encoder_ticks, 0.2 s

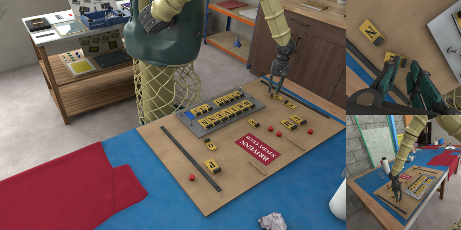R joints 137 -15 14 104 2 -31 88, 700 20 66, 0 0 -100, -93 -36 0, 25. Torso joints 604. Base. Camera 1056 -1213 845, -50 58 -64, 76 65 0
3603,1872,2212,3226,2072,1695,3053,25,604,0,0,2048

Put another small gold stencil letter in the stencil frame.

3600,1872,2211,3227,2072,1698,3053,25,604,0,0,2048
